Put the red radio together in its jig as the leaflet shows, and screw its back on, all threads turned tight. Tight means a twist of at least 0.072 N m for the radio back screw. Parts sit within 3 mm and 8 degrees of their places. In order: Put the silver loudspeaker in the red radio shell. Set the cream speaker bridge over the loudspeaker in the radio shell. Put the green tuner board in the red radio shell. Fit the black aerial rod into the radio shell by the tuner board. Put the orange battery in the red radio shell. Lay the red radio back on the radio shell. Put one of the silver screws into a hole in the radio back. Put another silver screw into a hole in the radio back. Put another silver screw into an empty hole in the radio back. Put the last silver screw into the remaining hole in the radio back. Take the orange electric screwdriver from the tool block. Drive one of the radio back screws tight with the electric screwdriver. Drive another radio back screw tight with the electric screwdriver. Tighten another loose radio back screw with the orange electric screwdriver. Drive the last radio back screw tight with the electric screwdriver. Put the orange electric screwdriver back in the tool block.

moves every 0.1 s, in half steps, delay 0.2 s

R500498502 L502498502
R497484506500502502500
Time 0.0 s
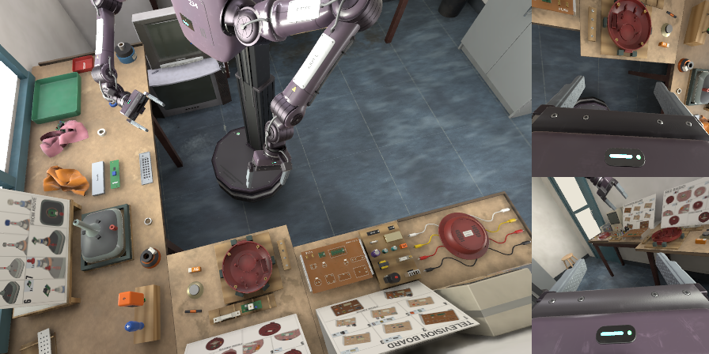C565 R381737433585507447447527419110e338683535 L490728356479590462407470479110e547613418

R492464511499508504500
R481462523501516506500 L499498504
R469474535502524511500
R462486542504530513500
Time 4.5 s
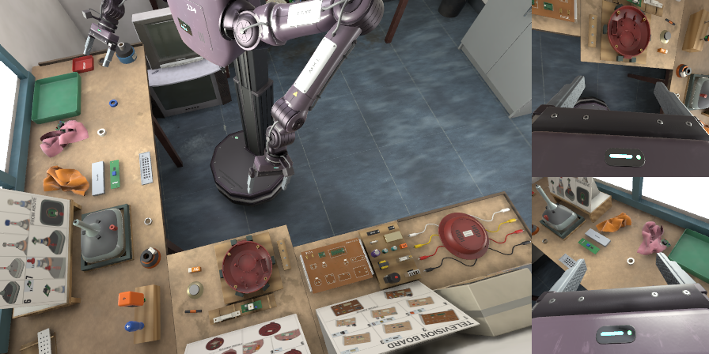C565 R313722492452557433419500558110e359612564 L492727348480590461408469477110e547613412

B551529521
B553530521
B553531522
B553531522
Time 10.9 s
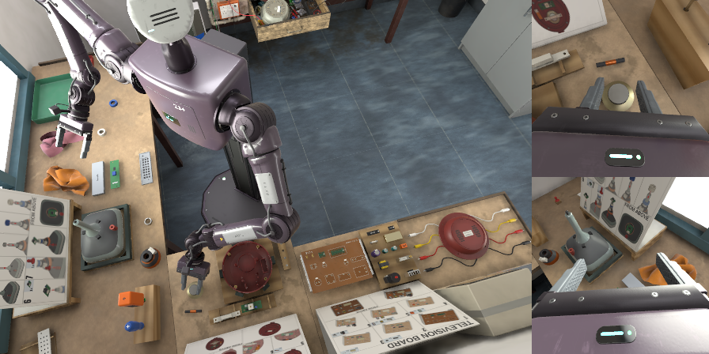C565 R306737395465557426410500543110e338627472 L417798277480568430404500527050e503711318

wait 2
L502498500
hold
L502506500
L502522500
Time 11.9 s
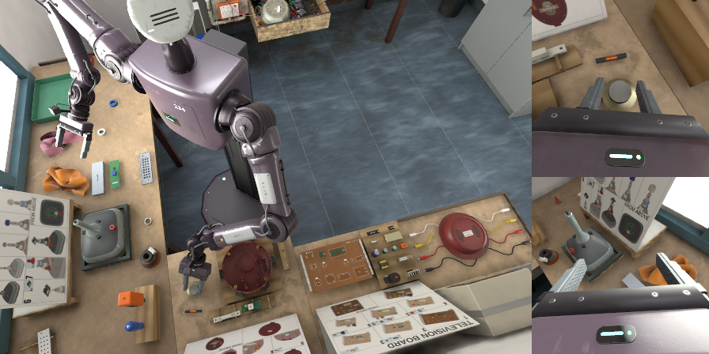C565 R306737395465557426410500543110e338627472 L417804277480568429404500527050e501713318

hold
L504500501
L504500501500500500460
L504500501500500500460
L502498500500500500460
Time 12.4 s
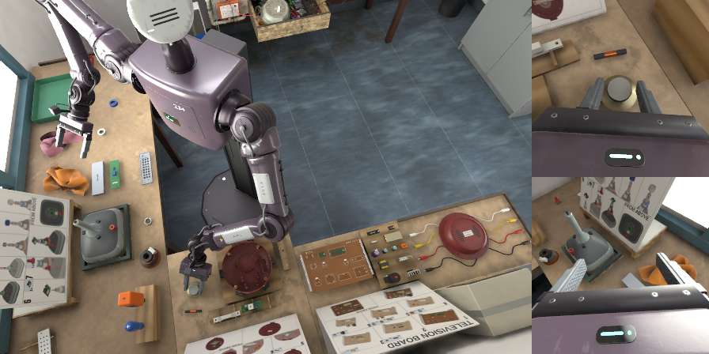C565 R306737395465557426410500543110e338627472 L417806277480568430404500527050e500714319

hold
L502498500500500500460
L502498500500500500490
L502484500500500502490
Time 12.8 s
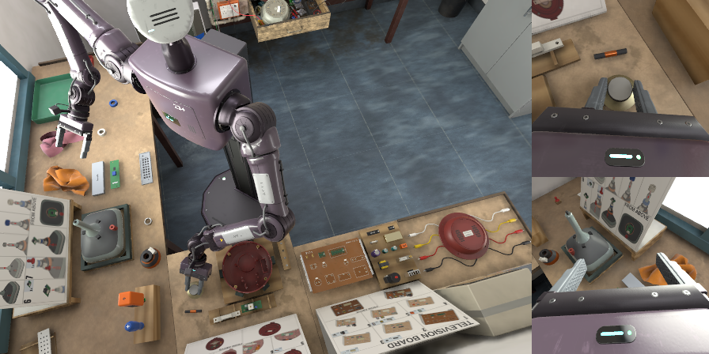C565 R306737395465557426410500543110e338627472 L417806277480568430404500527039e500714319

L502460500500500502490
L515442507500504500500
L539438520500510500500
L562450530500518500500
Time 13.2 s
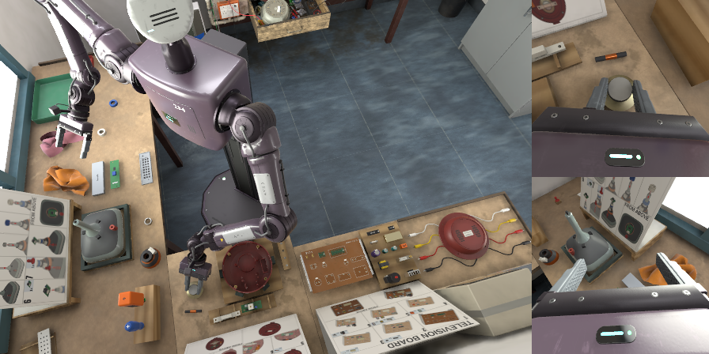C565 R306737395465557426410500543110e338627472 L417802277480568430404500527038e502712318

L578468539500522500500
L586480543500524500500
L588484543500526502500
L587484545500526502500
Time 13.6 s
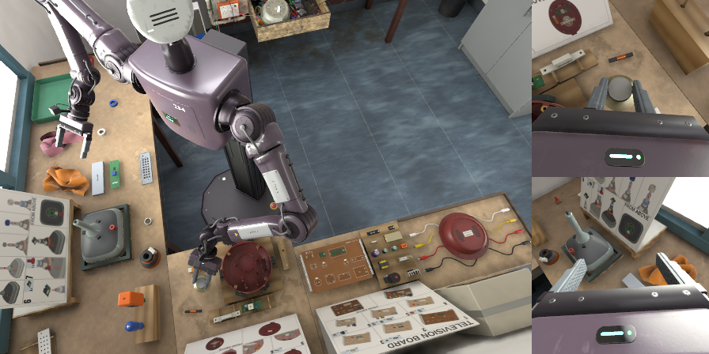C565 R306737395465557426410500543110e338627472 L429792283472569433408500539038e517702317

L587484547498526500500
L587482545498526500500
L589482545500526500500
L580496541500524500500
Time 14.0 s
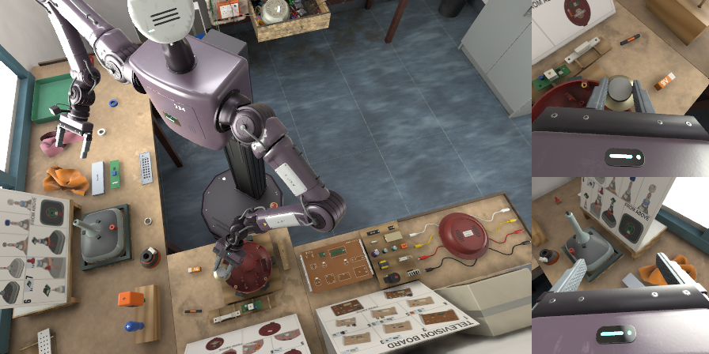C565 R306737395465557426410500543110e338627472 L448788293459568440417500556038e534689321

L567520535500520500500
L544538525500512500500
L519548510
L502538502
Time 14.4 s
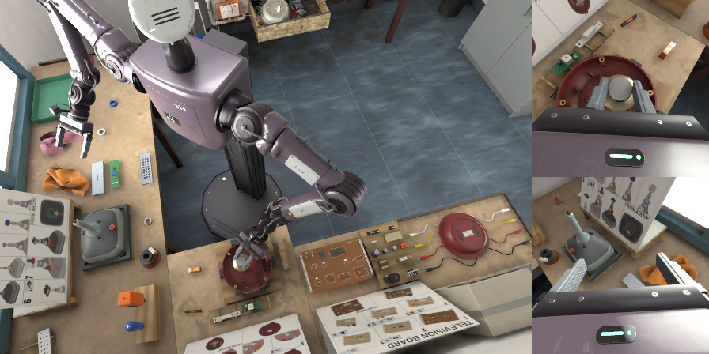C565 R306737395465557426410500543110e338627472 L465788302449568448429500570038e544679328

L500518500500500500500
hold
L502498502
hold
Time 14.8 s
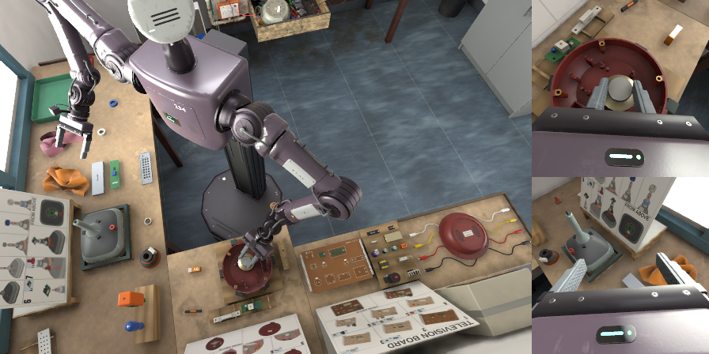C565 R306737395465557426410500543110e338628472 L468796303448568449430500571038e541684327

hold
L500510500
L500522500
L500522500
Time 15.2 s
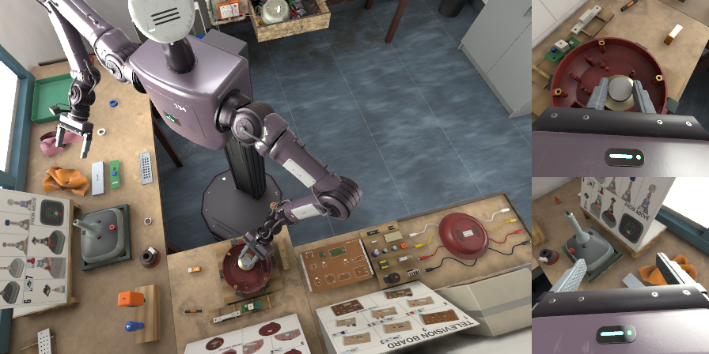C565 R306737395465557426410500543110e338627472 L468796303448568449430500571038e541684327

L500518502
L502514502e487512492
L502512502
L502506500
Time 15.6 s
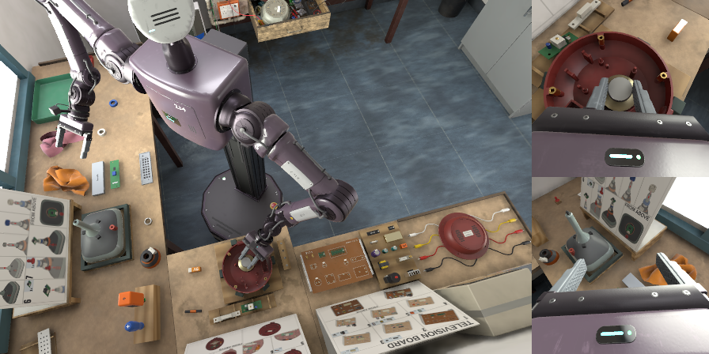C565 R306737395465557426410500543110e338627472 L467800302448568449430500571038e539688326

hold
L502500502
hold
L502500502500500500510
L502500502500500500506
hold
